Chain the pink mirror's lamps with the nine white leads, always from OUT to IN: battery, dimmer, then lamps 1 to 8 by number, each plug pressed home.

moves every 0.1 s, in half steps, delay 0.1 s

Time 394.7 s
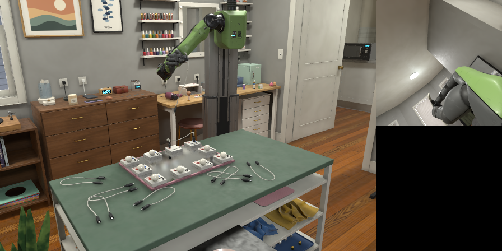C517 R494526611585487448449456427000t515537624i516558625m507545563r490543556e480535722

hold
hold
R510496500499498498500
R519494497497498497500
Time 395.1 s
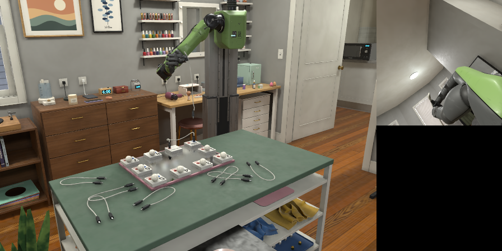C517 R494526611585487448449456427000t515537624i516558625m507545563r490543556e480535722

R530492496498496494500
R540492495496496493500
R552492493495496488500
R560494491494494487500
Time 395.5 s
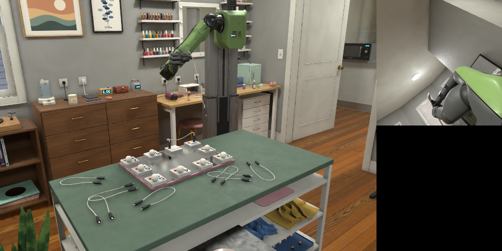C517 R500525610585483451449456426000t515537624i516558625m507545563r490543556e482536722

R572490493493494485500
R582486492494494484500
R592482492495492481500
R600480492493492479500
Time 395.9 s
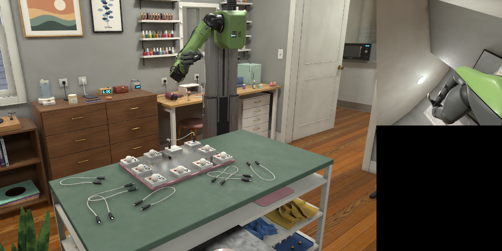C517 R514523609585472455447458426000t515537624i516558625m507545563r490543556e491541719

R599478494493492479500
R590478496495492481500
R577480499497494484500
R565482500499494486500
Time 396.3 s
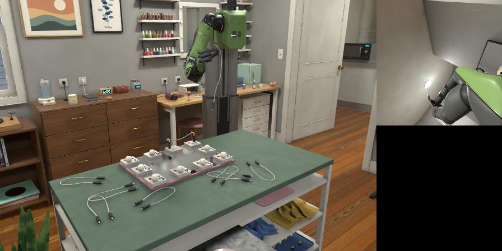C517 R533518607582458462446463425000t515537624i516558625m507545563r490543556e505546715

R554484502498496488500
R545488501500496490500
R534490500
R524492501499498496500
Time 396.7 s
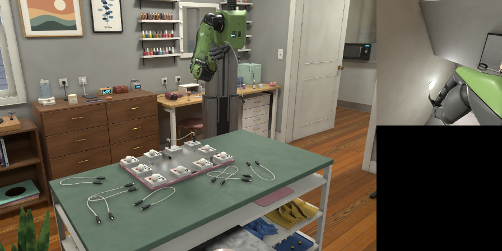C517 R545514607580451465446466423000t515537624i516558625m507545563r490543556e514548713

R513496503
R504500502
hold
hold
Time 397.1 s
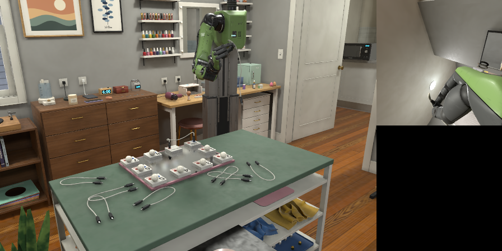C517 R548513607579449466446467423000t515537624i516558625m507545563r490543556e517549713

hold
hold
hold
R500500500
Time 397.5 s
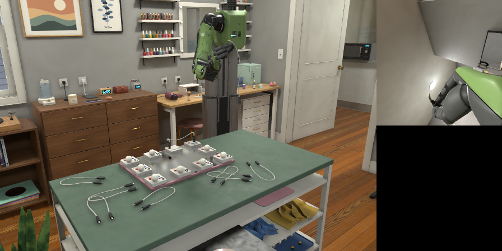C517 R548513607579449466446467423000t515537624i516558625m507545563r490543556e517549713

hold
hold
hold
hold
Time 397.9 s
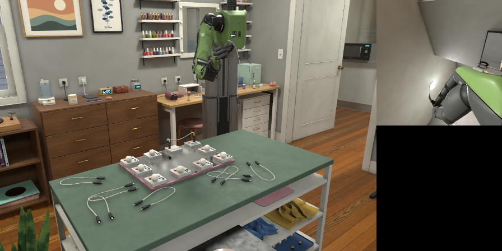C517 R548513607579449466446467423000t515537624i516558625m507545563r490543556e517549713

hold
hold
R500502500
R500508500e500508500
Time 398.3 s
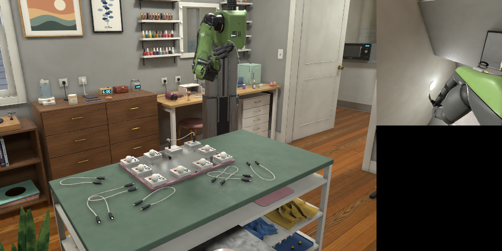C517 R548513607579449466446467423000t515537624i516558625m507545563r490543556e517549713

R500520500e500520500
R502534499e500536500
R502546499e500546500
R502556499e501550502
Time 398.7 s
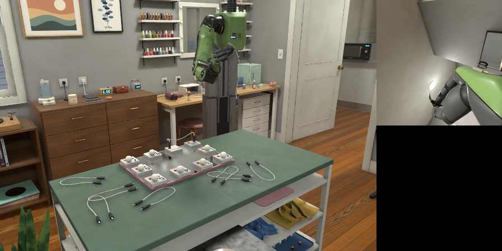C517 R548517607579449466446467423000t515537624i516558625m507545563r490543556e517553713

R500556500e501548502
R500552500e501546502
R501546502e500546500
R501546502e500546500
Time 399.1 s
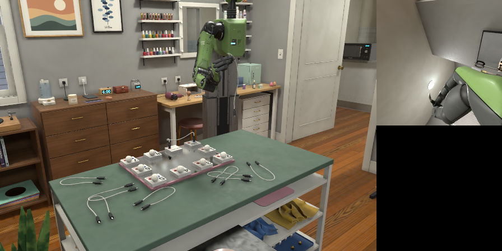C517 R548529607579449466445467423000t515537624i516558625m507545563r490543556e517563713

R500544500e498546501
R500546500e498546501
R500544500e498546501
R501546502e500546500
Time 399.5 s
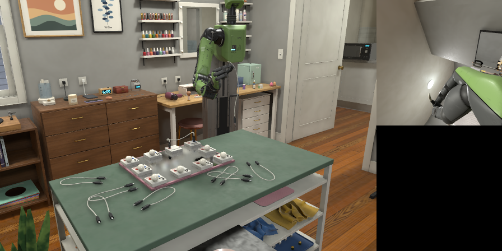C517 R548538607579449466445467423000t515537624i516558625m507545563r490543556e517572713

R500542500e498546501
R500534500e497546500
R500518500e497530500
hold
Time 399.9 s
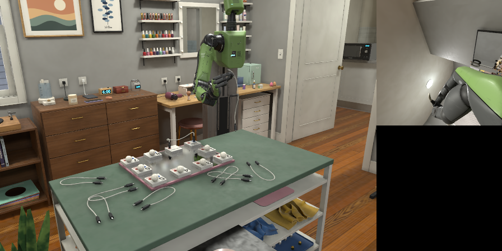C517 R548547607579449466446467423000t515537624i516558625m507545563r490543556e517582713

hold
hold
hold
hold
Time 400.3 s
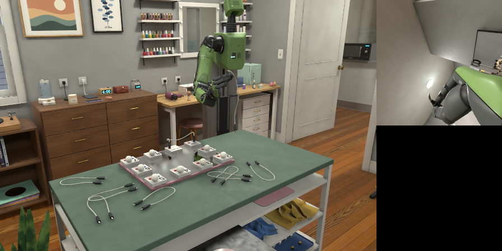C517 R548547607579449466446467423000t515537624i516558625m507545563r490543556e517583713

hold
R495504507
R490506516500498503500
R482510522498496504500
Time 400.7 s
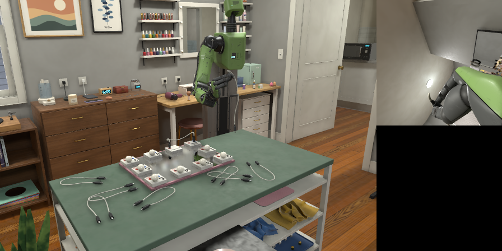C517 R548548608579450466446467423000t515537624i516558625m507545563r490543556e516583713

R480510527495496504500
R482518528498496504500
R482526528499496506500
R483540527505496506500
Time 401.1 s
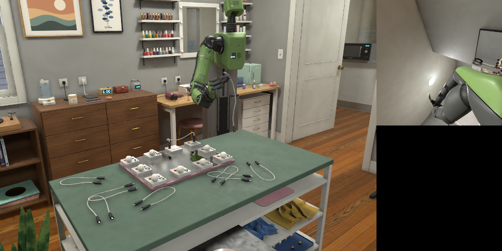C517 R544551613582452469449464421000t515537624i516558625m507545563r490543556e511585717

R484554524511498507500
R485568520518500506500
R483580514522502508500
R474588509526506510500
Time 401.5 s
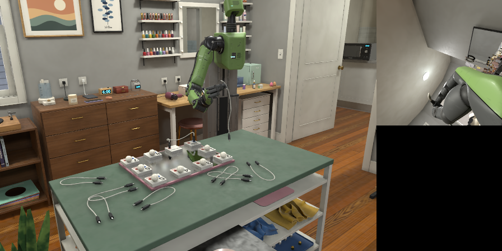C517 R541563618584458466451470418000t515537624i516558625m507545563r490543556e506587724

R461590503529508513500
R447586502530510514500
R436578501528510515500
R428570500527512517500
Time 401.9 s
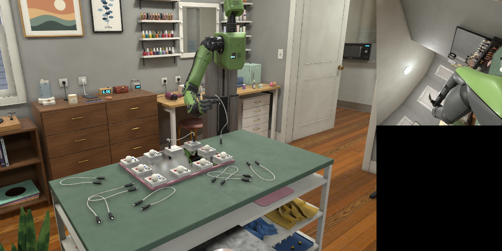C517 R532582618585474453448482416000t515537624i516558625m507545563r490543556e500588730

R423564501525512518500
R422562503525514518500
R420562504527516520500
R422562503527518517500
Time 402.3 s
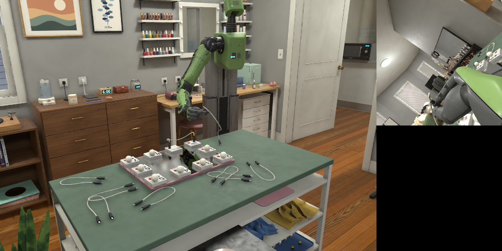C517 R516596618582494443442491419000t515537624i516558625m507545563r490543556e491585735

R426562502527518514500
R434566502527520511500
R447566505526520510500
R461556506524516506500
